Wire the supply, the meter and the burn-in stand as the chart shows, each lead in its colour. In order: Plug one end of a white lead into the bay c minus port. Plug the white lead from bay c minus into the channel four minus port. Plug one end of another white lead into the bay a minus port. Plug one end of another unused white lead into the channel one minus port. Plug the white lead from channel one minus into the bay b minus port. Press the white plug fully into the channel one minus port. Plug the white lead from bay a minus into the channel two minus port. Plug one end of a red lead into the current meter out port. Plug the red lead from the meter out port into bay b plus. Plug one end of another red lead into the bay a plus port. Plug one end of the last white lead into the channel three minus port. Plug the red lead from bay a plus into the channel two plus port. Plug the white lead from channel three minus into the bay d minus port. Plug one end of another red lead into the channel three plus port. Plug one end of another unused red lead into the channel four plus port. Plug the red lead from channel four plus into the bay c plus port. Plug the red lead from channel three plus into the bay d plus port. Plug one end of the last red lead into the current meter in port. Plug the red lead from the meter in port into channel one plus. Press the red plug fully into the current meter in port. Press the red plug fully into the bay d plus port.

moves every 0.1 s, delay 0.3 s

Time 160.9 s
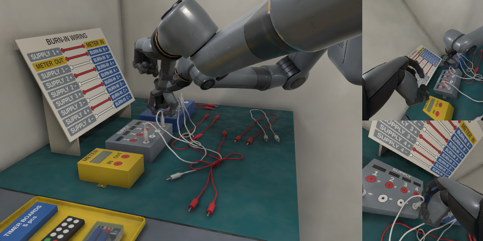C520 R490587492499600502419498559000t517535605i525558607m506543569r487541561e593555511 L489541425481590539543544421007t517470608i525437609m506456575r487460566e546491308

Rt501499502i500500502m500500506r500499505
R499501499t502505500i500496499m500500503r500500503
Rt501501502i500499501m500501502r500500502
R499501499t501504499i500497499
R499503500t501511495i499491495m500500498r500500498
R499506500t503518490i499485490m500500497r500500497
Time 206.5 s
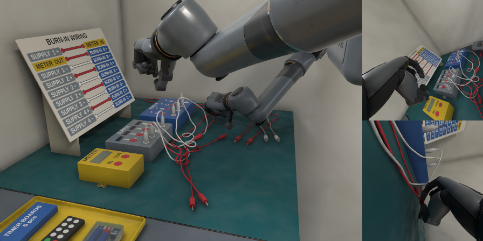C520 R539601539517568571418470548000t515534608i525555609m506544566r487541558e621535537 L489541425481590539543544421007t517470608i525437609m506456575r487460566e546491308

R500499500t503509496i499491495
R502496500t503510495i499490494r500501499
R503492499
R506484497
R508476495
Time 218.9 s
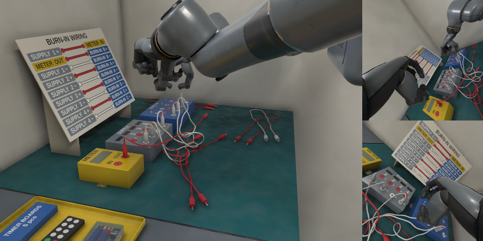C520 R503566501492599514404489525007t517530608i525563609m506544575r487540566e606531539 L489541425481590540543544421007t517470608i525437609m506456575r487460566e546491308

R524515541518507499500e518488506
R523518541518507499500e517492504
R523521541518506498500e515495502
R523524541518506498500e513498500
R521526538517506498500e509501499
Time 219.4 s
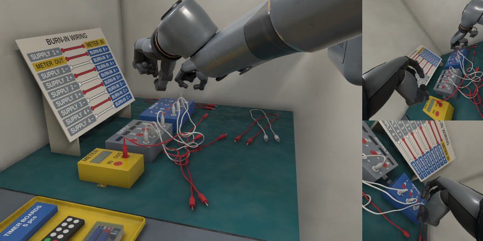C520 R516573525497588547407480531007t517530608i525563609m506544575r487540566e617525543 L489541425481590540543544421007t517470608i525437609m506456575r487460566e546491308

R518527532514506498500
R514525525511505498500
R509519516507503499500
R505512508
R502506503501500500500
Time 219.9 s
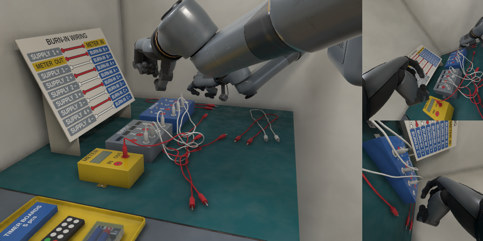C520 R527586544506572570410474534007t517530608i525563609m506544575r487540566e622526542 L489541425481590539543544421007t517470608i525437609m506456575r487460566e546491308

R501503501
hold
hold
R500508498
R500518496500499499500
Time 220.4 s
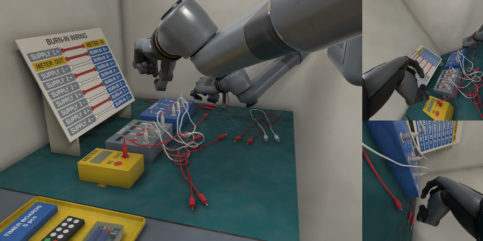C520 R528590547507569572410473534007t517530608i525563609m506544575r487540566e622527541 L489541425481590539543544421007t517470608i525437609m506456575r487460566e546491308

R501527495
R501531495501498499500
R501528496e494511493
R500520498
R500512499
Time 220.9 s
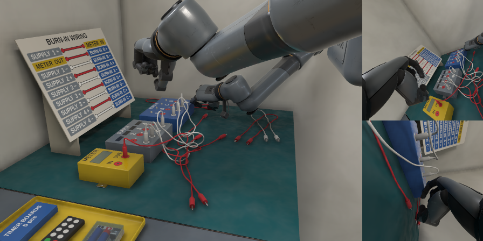C520 R528600544506569572409474532007t517530608i525563609m506544575r487540566e621533538 L489541425481590539543544421007t517470608i525437609m506456575r487460566e546491308

R500507500
hold
hold
Rt502499500
hold
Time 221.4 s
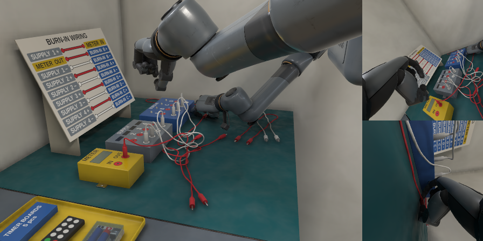C520 R528606544506569573409474532007t516530607i525563609m506544575r487540566e619535537 L489541425481590540543544421007t517470608i525437609m506456575r487460566e546491308

Rt502500501i500497500
R501503501t502503501i500495500
R501504501t502504501i500495500
R500505501i500495500
Ri500495500
Rt502503500i500497500
Rt502502498i500497498
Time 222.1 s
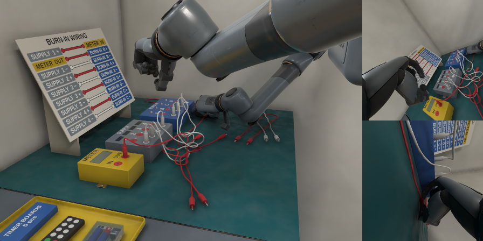C520 R528606544506568573409474532002t516533608i525559609m506544575r487540566e619535537 L489541424481590540543544421007t517470608i525437609m506456575r487460566e546491308

Rt502507496i499493496m500500497r500501498
Rt503512493i499488492r500500497
Rt503513494i499487493m500500497r500500497
Rt503513494i499486493m500500497r500500497
R502503499m500500497r500500497
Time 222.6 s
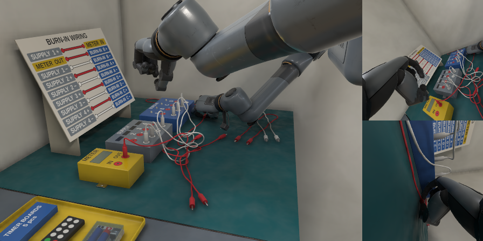C520 R528606544505568573409473532000t516535607i525557608m506544573r487540565e619536537 L489541425481590540543544421007t517470608i525437609m506456575r487460566e546491308

R502500499t504514493m500500497r500500497
R502495500i499485492m500500497r500500497
R501489500
R500485500t504511495i499489494m500500497r500501497
R500490500t503507497i499493496m500500497
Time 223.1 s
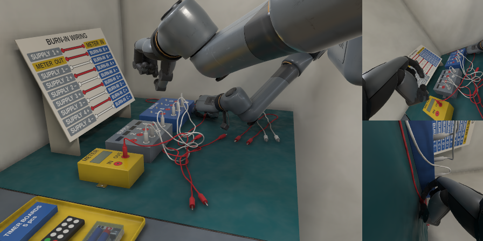C520 R528605544506569572409474532000t515535607i525556609m506544568r487540560e620535537 L489541425481590539543544421007t517470608i525437609m506456575r487460566e546491308

Rm500500497
Rm500501498r500501499
Rr500502499
R501499500t503508496
R502497499t503510495i499491494
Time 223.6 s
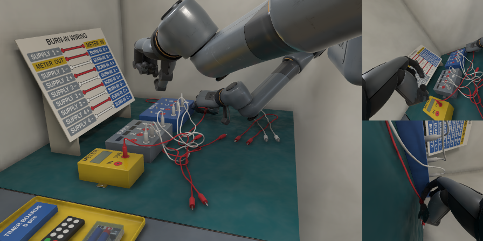C520 R528601544506569572409474532000t515534608i525556609m506545564r487542557e620533538 L489541425481590539543544421007t517470608i525437609m506456575r487460566e546491308

R504493498
R507486495t503511495i499490494
R508479492t504511495
R506471487e503488506
R502466482500500499500
R496466481500501497500t504512495i499489494
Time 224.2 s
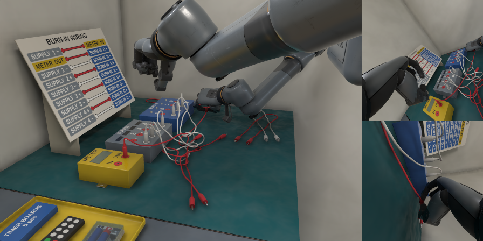C520 R530597542506569572409474532000t515534608i525556609m506545564r486543556e623531539 L489541425481590539543544421007t517470608i525437609m506456575r487460566e546491308

R491470485499503496500t504514493i499487492
R488477494498505492500i499488493
R487483503497507489500t504511495i499490494
R487488510495508487500
R487490513493508486500
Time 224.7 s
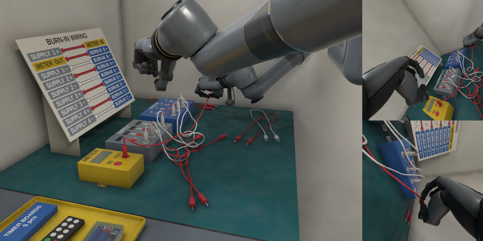C520 R529580535511569571409479535000t515534608i525556609m506545564r486543556e619529540 L489541425481590540543544421007t517470608i525437609m506456575r487460566e546491308

R488491513491508486500
R488491512489507487500t504513493i499488492
R488492510487506488500t504515492i499486491e478496500
R488493509485505489500t504513493i499488492
R489494508484504491500t505515492i499486491
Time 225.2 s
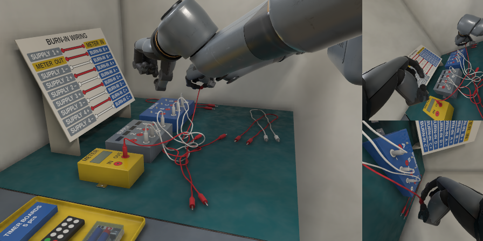C520 R523574540538571559413507548000t515534608i525556609m506545564r486543556e606531539 L489541425481590539543544421007t517470608i525437609m506456575r487460566e546491308

R490495506483504493500t505517491i499485489
R490497505483503494500t505513493i499488492m500500499
R489498504482501496500t504511495i499490494
R489498502481500498500
R490499501481500499500
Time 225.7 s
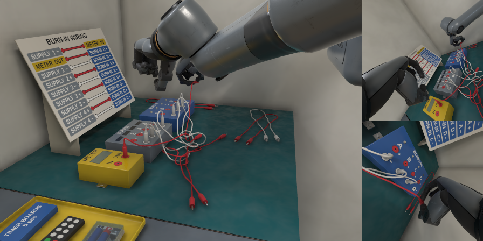C520 R518571544556575534421537549000t515534608i525556609m506545563r486543556e596529538 L489541425481590539543544421007t517470608i525437609m506456575r487460566e546491308

R490500500482499500500
R489500500481498501500m500500501
R489500498481498502500
R489501498482498503500
R489501497482497505500
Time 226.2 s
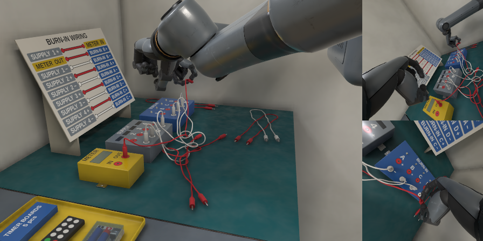C520 R512571543559580507422554532000t515534608i525556609m506545563r486543556e591529536 L489541425481590539543544421007t517470608i525437609m506456575r487460566e546491308

R489501496482497506500
R489501497483497506500
R489501496483497507500
R489501496483497508500
R489501496483496509500
